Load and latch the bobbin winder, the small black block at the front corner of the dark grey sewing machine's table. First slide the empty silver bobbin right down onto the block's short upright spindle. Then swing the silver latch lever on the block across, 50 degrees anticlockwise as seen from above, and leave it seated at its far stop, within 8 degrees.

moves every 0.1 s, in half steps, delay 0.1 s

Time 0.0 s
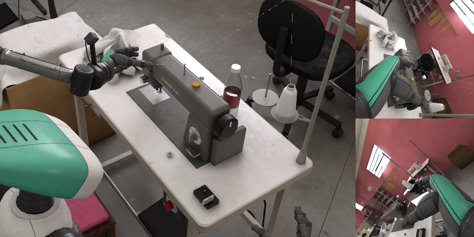C544 R572752428461498592592492539096t515488623i521606624m504606625r487607622l472604602e501798343 L484712533592518536539474412096t515512623i521394624m504394625r487393622l472396602e368685496

hold
Lm500502500
Li498500500m500519499r500511501l500502501
Li496500500m500544485r500542494l502524507
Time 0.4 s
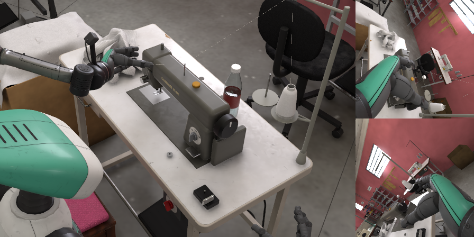C544 R572752428461498592592492539096t515488623i521606624m504606625r487607622l472604602e501798343 L484712533592518536539474412096t515512623i521394624m504400625r487396622l472396603e368685496

Li495500500m502555462r502563467l506554496
L500500500m502541456r503550448l507561468
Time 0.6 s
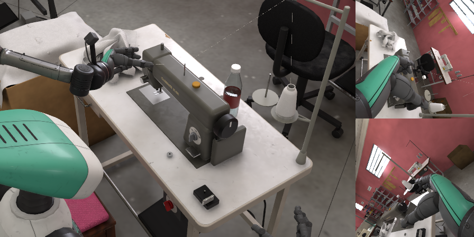C544 R572752428461498592592492539096t515488623i521606624m504606625r487607622l472604602e501798343 L484712533592518536539474412080t515512623i517394624m504439609r488438613l474424609e368685496

Li498500500m502517469r502523457l505538455
Ll501511465
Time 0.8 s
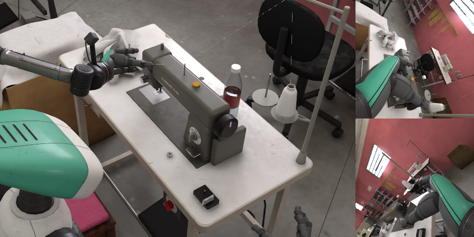C544 R572752428461498592592492539096t515488623i521606624m504606625r487607622l472604602e501798343 L484712533592518536539474412071t515512623i516396624m506456581r490460575l479462577e368685496

Lm500501494l500500486
Li500501500m500500496r500499495l500499494
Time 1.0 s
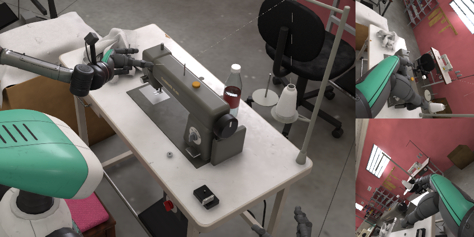C544 R572752428461498592592492539096t515488623i521606624m504606625r487607622l472604602e501798343 L484712533592518536539474412072t515512623i515395624m506456577r490461570l478462563e368685496

L494512510500506503500t500494501i500506501e486526522
L488532527502514507500t500489501i500511501e467562548
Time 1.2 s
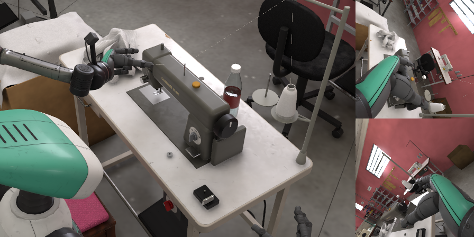C544 R572752428461498592592492539096t515488623i521606624m504606625r487607622l472604602e501797343 L484713534592518535538475411069t515511623i516397624m506456575r490460567l478461561e367687497

L480558546504522511500t500488501i500514498
R497498503 L476578556507530516500t500489499i500514492
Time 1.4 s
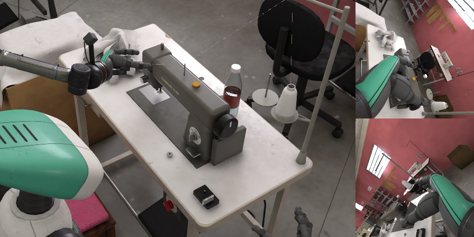C544 R572752428461498592592492539096t515488623i521606624m504606625r487607622l472604602e501797343 L482718538594522528533477408056t515502624i516407625m506456575r490460566l478461560e363695503

L478592557509534518500t500489493i500513484e448564506
L479598553509536518500t500488485i500511485e462538492
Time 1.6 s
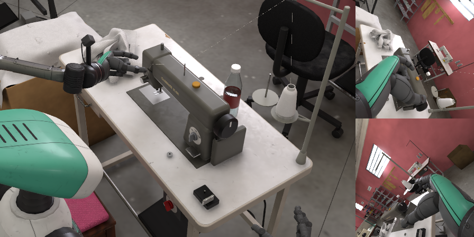C544 R571752429460498592592492539096t515488623i521606624m504606625r487607622l472604602e501798343 L480727543595527517523482404043t515495623i516417616m506456575r490460566l478461560e357702504

L481602550510534519500t501490484i501510491
L486604548510534522500t501491489i501504498
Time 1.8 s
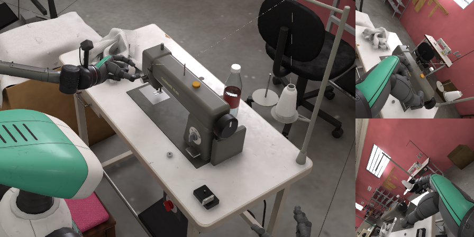C544 R572752428461498592592492539096t515488623i521606624m504606625r487607622l472604602e501798343 L478738548594532507511486402032t516487611i516424608m506456575r490460566l478461560e355705504

L491612542510532522500t500495495i500504500e501536524
L497614537510530522500t500496498i500503500e505556538
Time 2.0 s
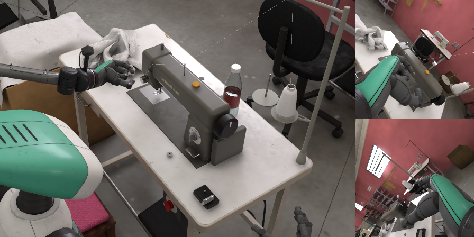C544 R572752428461498592592492539096t515488623i521606624m504606625r487607622l472604602e501798343 L477749552592539497501491400027t516482607i516426608m506456575r490460566l478461560e355708506

L504614529510530522500t500496500i500501500e507572545
L512612523510528522500t500495499i501505498m500500498r500500499l501500499e514574546
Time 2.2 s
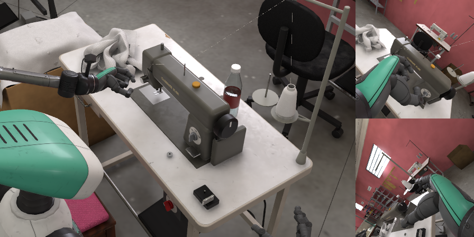C544 R572752428461498592592492539096t515488623i521606624m504606625r487607622l472604602e501797343 L477761555588546489491494401024t516481606i517428608m506456575r490460566l478461560e355715510

L520614517510526522500t500499500i500501500m500500499r501500500l501500500e527570546
L527614512512524520500t500499499i500503499r500500499l500500499
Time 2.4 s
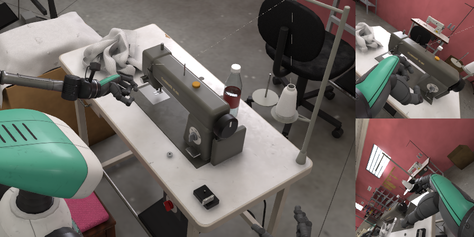C544 R571752428461498592592492539096t515488623i521606624m504606625r487607622l472604602e501797343 L479773556583553482481497402020t516478606i517430607m506456573r490460566l479461559e358723515

L535612506512522520500t501493498i501507498m500500498r500500498l500500498
L540608500510520519500t501499500i500499500m500500501r499500500l500499500
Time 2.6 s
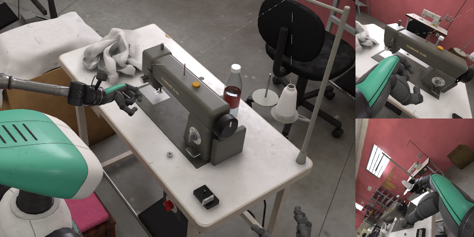C544 R572752428461498592592492539096t515488623i521606624m504606625r487607622l472604602e501798343 L482784557578559478473499404018t516477605i517432606m506456573r490460565l479461559e362730519

L544606495509518521500t500501501r500500501l500500501
L549604492509516521500
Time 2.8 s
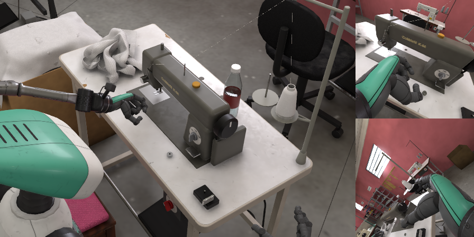C544 R572752428461498592592492539096t515488623i521606624m504606625r487607622l472604602e501798343 L486796556572565475467500406018t517476606i517431607m506456574r490460565l479461559e365741522

L553596487510514519500
L553588484509512518500
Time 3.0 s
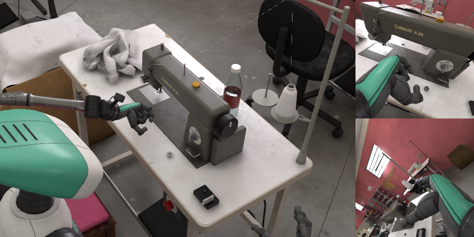C544 R571752428461498592592492539096t515488623i521606624m504606625r487607622l472604602e501798343 L491806555566570473462500407020t517477606i517429607m506456574r490460566l478461560e370753523

L546570486508508515500
L539554488507506511500
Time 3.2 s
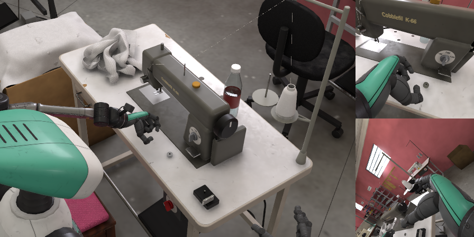C544 R572752428461498592592492539096t515488623i521606624m504606625r487607622l472604602e501798343 L496814554561574473459500409020t516477606i517429607m506456574r490460566l478461560e375761523

L525534492505504507500
hold
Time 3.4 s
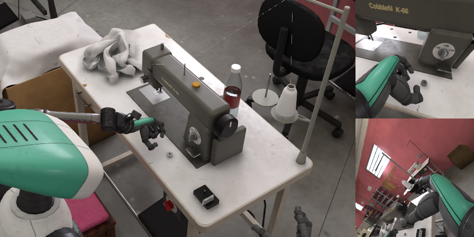C544 R572752428461498592592492539096t515488623i521606624m504606625r487607622l472604602e501798343 L499818553559576473457501410020t516477606i517429607m506456574r490460566l478461560e379765523

L501502498
hold
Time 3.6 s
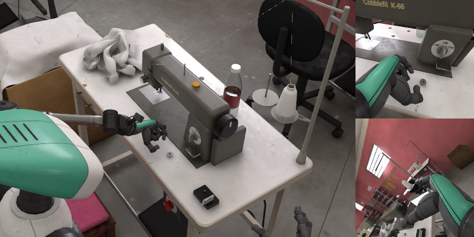C544 R572752428461498592592492539096t515488623i521606624m504606625r487607622l472604602e501798343 L499819553558577473457501410020t516477606i517429607m506456574r490460566l478461560e379766523

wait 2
L503500500
L513508498502500504500
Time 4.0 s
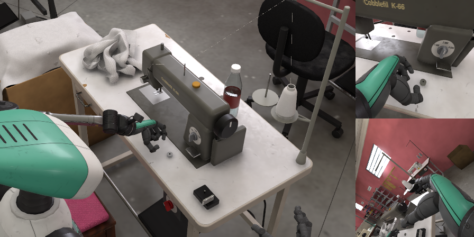C544 R572752428461498592592492539096t515488623i521606624m504606625r487607622l472604602e501798343 L499819553558577473457501410020t516477606i517429607m506456574r490460566l478461560e379766523

L524520494504500511500
L532530490507500516500
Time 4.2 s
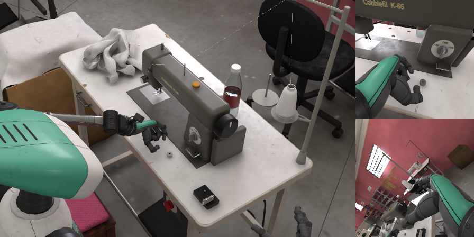C544 R571752428461498592592492539096t515488623i521606624m504606625r487607622l472604602e501798343 L500820552557578474457501410020t516477606i517429607m506456574r490460566l478461560e382768523

L533534489509500518500
L528534492507498514500
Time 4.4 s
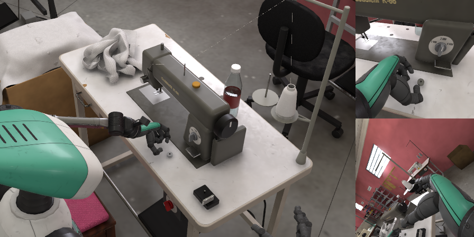C544 R572752428461498592592492539096t515488623i521606624m504606625r487607622l472604602e501798343 L504823551552582476457500410020t516477606i517429607m506456574r490460566l478461560e387772522

L521530494505498510500
L512526495503500505500
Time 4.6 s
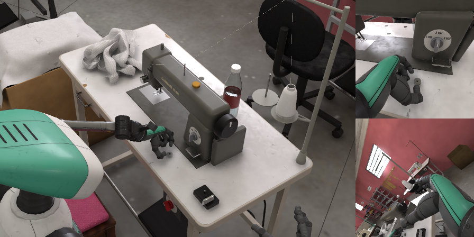C544 R572752428461498592592492539096t515488623i521606624m504606625r487607622l472604602e501798343 L506827551549585478458500409020t516477606i517429607m506456574r490460566l478461560e390774522

L507518498
L503510500
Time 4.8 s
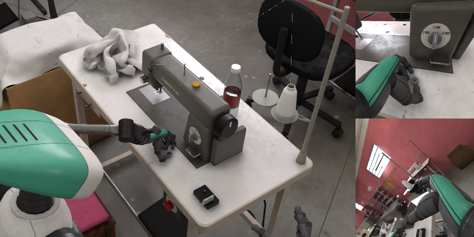C544 R572752428461498592592492539096t515488623i521606624m504606625r487607622l472604602e501798343 L507830550547586479458501409020t516477606i517429607m506456574r490460566l478461560e391775521

hold
hold
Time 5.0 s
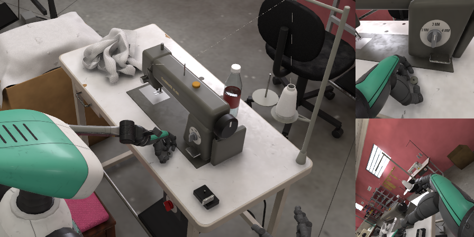C544 R572752428461498592592492539096t515488623i521606624m504606625r487607622l472604602e501798343 L508830550547585479457501409020t517477606i517429607m506456574r490460566l478461560e391776521

L498500499
L496500499t500498500i500502500
hold
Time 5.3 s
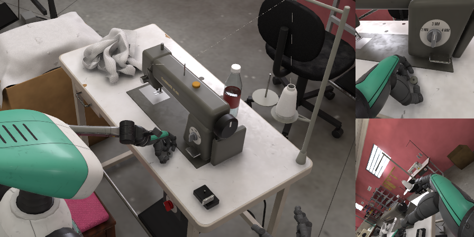C544 R572752428461498592592492539096t515488623i521606624m504606625r487607622l472604602e501798343 L507830550547586479458501409020t517477606i517429607m506456574r490460566l478461560e391776521

L498502499t500495499i500505499m500500498r500500498l501500498
Lt500491497i501508497m500500497r500500497l501500497
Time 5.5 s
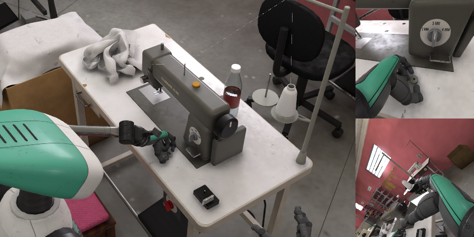C544 R572752428461498592592492539096t515488623i521606624m504606625r487607622l472604602e501798343 L507830550547586479458501409018t517476606i517431607m506456574r490460566l478461560e391776521

L500502500t500492498i501507498m500500497r500500497
Lt501492498i501507498m500500497r500500497l501500497
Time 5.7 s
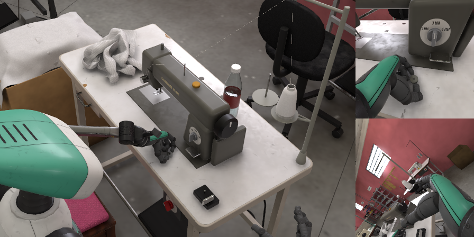C544 R572752428461498592592492539096t515488623i521606624m504606625r487607622l472604602e501798343 L507831550547586479458501409010t517470604i518436605m506456572r490460564l479461557e391776521

Lm500500497r500500497
Lt501495499i501506499m500500497r500500497l501499498
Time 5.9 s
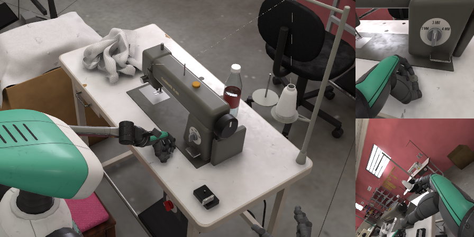C544 R572752428461498592592492539096t515488623i521606624m504606625r487607622l472604602e501798343 L507831550547586479458501409008t517469605i518436606m506456570r490460562l479461556e391776521

Lt500494498i501507498m500500497r500500497l500500498
Lt500493498i501508498m500500497l500500498
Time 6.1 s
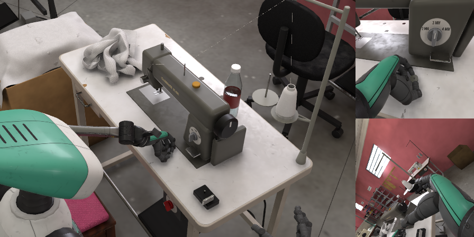C544 R572752428461498592592492539096t515488623i521606624m504606625r487607622l472604602e501798343 L507831550547586479458501409007t518469605i518437606m506456568r490460560l479460555e391776521

Lt500491497i501509497m500500497r500499497l500500498
Li502509496m500500497l500499498
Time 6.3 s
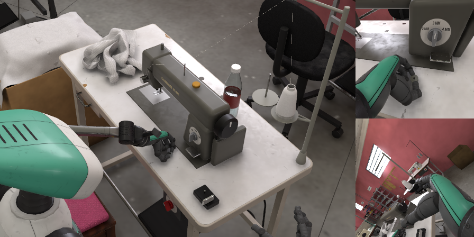C544 R572752428461498592592492539096t515488623i521606624m504606625r487607622l472604602e501798343 L507831550547585479458501409007t518469605i518437607m506456566r490460559l479461553e391776521

Lt501489496i502510496
Lm500499498r499499499l500499499
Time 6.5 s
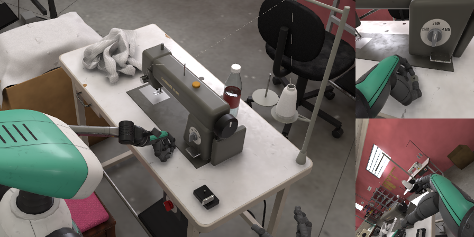C544 R571752428461498592592492539096t515488623i521606624m504606625r487607622l472604602e501798343 L507830550547585479458501409007t518468606i518437607m506456564r490459557l479460552e391776521

L500494497498502499500
L500484494497506495500
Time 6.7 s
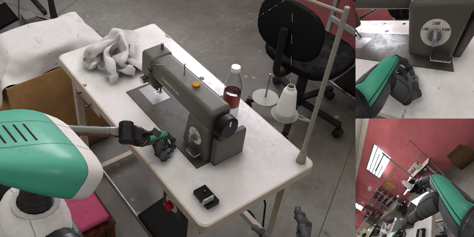C544 R572752428461498592592492539096t515488623i521606624m504606625r487607622l472604602e501798343 L507830550547585479458501409007t518468606i518437607m506456563r490459557l479459552e391775521

L497466482493512489500r500499499l500499499
L493450465492518485500
